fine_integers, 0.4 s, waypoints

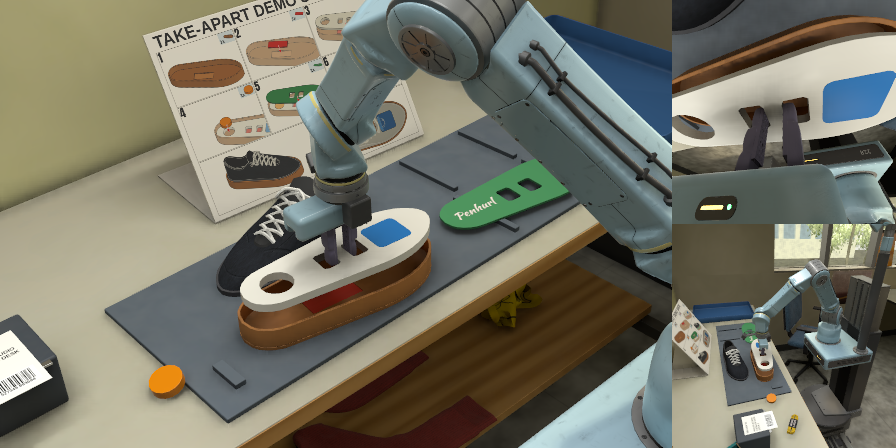R 526 124 86, 0 -1 -100, -10 -99 1, 18. Base. Camera -282 761 812, 66 -51 -56, -64 -77 -6
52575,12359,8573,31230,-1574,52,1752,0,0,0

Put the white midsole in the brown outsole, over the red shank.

52784,12404,5791,30912,-1564,108,35,2,10,0
